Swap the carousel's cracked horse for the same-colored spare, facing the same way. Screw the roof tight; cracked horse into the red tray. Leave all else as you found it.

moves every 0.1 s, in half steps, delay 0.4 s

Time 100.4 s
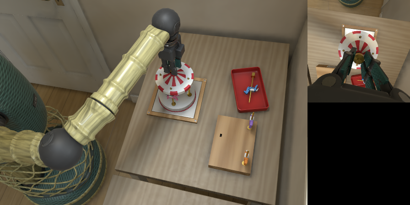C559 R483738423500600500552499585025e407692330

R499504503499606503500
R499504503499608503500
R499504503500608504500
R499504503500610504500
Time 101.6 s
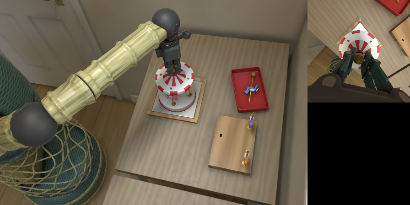C559 R483738423501600500515500401025e395671340

R498506505497594503500
R498506505499566503500
R500506504499544503500
R500506504499536503500
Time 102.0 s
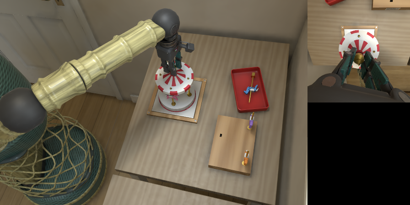C559 R483738422501600500438501422025e390664347

R498506505499536503500
R498506505499536503500
R498508505499552503500
R498508505499582503500e481480547
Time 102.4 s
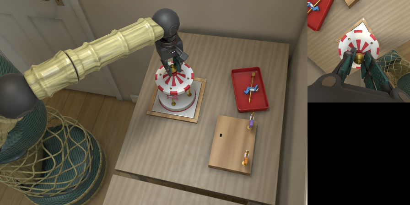C559 R483738422501600500408501462025e386659354

R498508505500576504500e481482547
R498508505499540503500e492492527
Re501500508
hold
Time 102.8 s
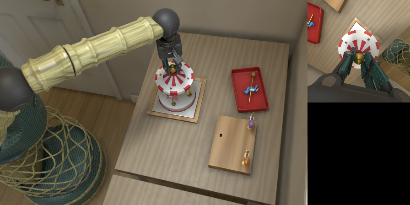C559 R483738422501600500400501490025e384656358

hold
R501500502500500500500
hold
hold
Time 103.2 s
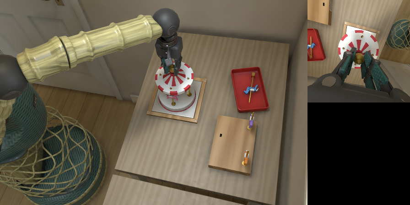C559 R483738422501600500405501532025e381653364

hold
R500500500500500500500
hold
hold
hold
R500500500500500500512
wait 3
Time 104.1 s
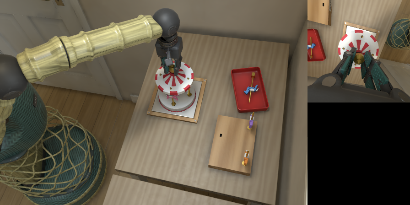C559 R483738422501600500406501533025e380653364

R499500503500488500500
R499502503501450502500
R499506503503412501500
R500506500502394499500e538542431
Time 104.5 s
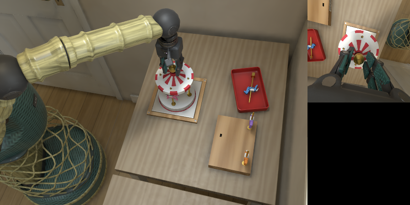C559 R483738422501600500406501533037e381653364

R500500500502392499500e541550428
R500498500502390499500
R500500500502390499500
R498500501502390499500
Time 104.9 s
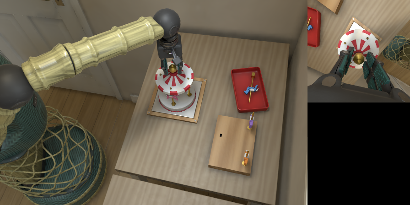C559 R483739423500600500401500488037e384656358

R500498500502390499500
R499500498502390499500
R500500500502390499500
R498498501502390499500
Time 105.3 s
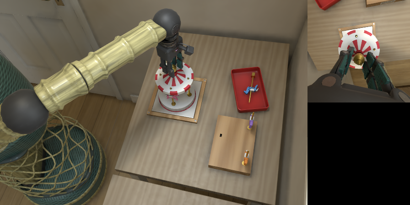C559 R483739423500600500442500418037e392666346

R500500500502394499500
R500500500502398499500e514526483
R500500500502404499500e508512492
R499500503502404499500
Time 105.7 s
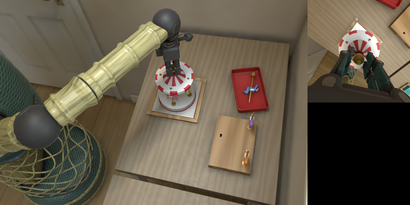C559 R483739423500600500522500402037e397675338

R499500503501396497500
R500500500501392497500
R499500498502394499500
R500498500500394500500
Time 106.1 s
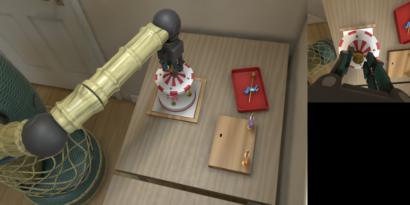C559 R483739423500600500583500444037e401680335

R501500502500396500500
R501500502502396499500
R500500500502396499500
R497500499502396499500
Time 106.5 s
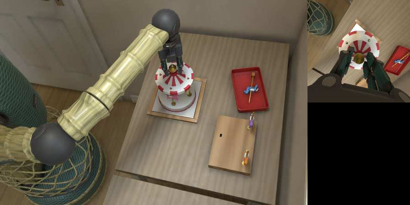C559 R482739423500600500599500511037e404687331

R499498503502394499500
R501500502499394498500
R500500500499396498500
R498500501502406499500
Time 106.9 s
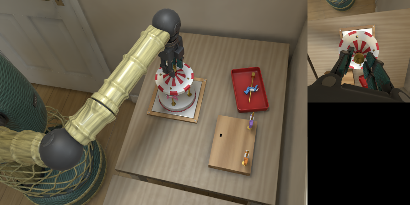C559 R483739423500600500554500584037e408693330

R498498501502444499500
R500500500500482500500
hold
R501500502500500500463
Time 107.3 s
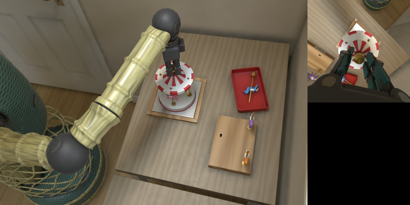C559 R483739423500600500479500598037e410699329

hold
hold
R498500501
R498500501500510500500
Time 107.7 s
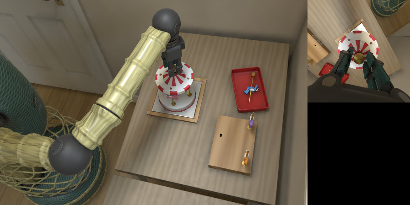C559 R483739423500600500463500593037e411701328

R498500501498548501500
R498500501498586501500
R498500501498604501500
R498500501499604503500
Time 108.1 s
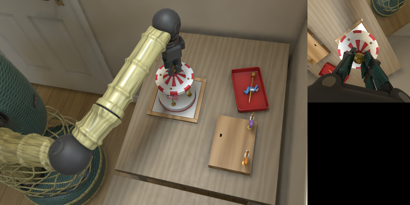C559 R483739423500600500464500593025e411701328

R498500501499604503500
R499500503497606503500
R499498503497604503500
R499498503499606503500
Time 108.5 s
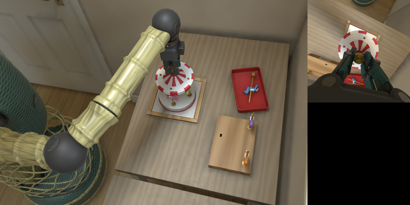C559 R483739423500600501526499597025e409697329

R498498501498606501500
R498498501498604501500e481460517
R499498503499606503500
R499498503497608503500
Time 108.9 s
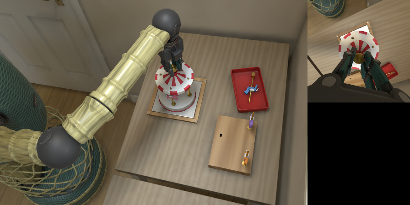C559 R483739423500600500581500558025e406691330

R499498503497610503500
R499498503499610503500
R499498503499610503500
R501498502499610503500
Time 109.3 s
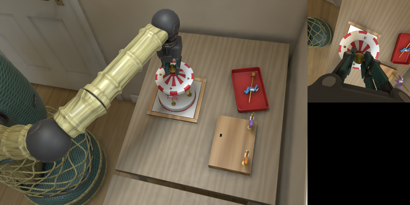C559 R483739423501600500596499472025e402684332

R501498502499612503500
R499498503498610501500
R499498503498590501500
R499498503498562501500
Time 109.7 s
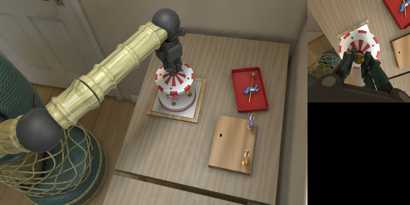C559 R483739423500600500544500410025e398676337

R501498502498542501500
R501498502500536500500
R499498503498536501500
R498498501498536501500
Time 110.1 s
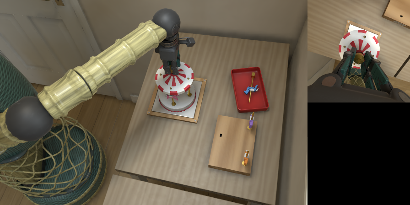C559 R483738423500600500473500404025e394669342

R499498503498554501500
R499498503498584501500
R499500503498604501500e472464547
R499500503497610503500
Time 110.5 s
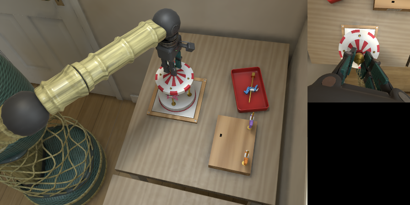C559 R483738423500600500447500415025e392667344

R499500503497610503500
R499500503497610503500
R499500503497582503500
R499500503497536503500
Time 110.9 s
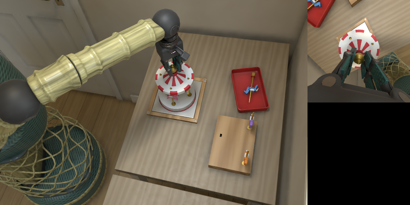C559 R483738422501600501406501465025e388661350

hold
hold
R499500503499498503512
hold
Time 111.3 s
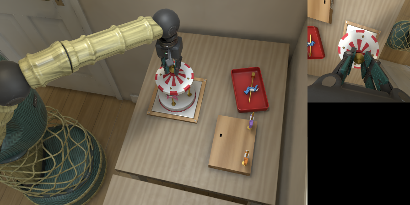C559 R483738422501600500404501529025e382655360

hold
hold
hold
R498498501502472499500
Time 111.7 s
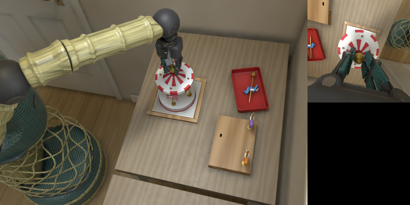C559 R483738423501600500405501532035e382655361

R498498501502426499500e517516464
R499500498502398499500e537538434
R501500497502390499500
R503500497502390499500
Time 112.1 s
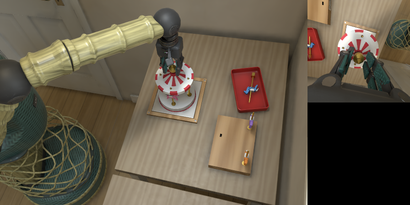C559 R483738423500600500404500529037e382655362

R500498500501390497500
R499498503501390497500
R500500500502390499500
R499502498502392499500
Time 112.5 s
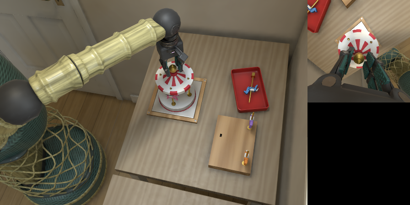C559 R483738422500600500410500456037e389661350

R500500500502390499500
R498498501502390499500
R500500500502388499500
R500502500502396499500e516528487
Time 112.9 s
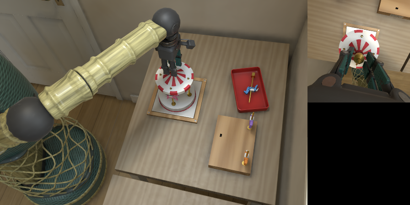C559 R483738423500600500472500404037e394670342

R500500500500404500500
R499500503500404500500e512520493
R499500503502402499500
R500500500502398499500
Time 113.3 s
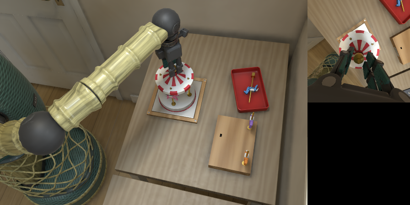C559 R483738423500600500543500410037e400678335

R500502500502396499500
R500500500502394499500
R498500501501396497500
R498500501501396497500
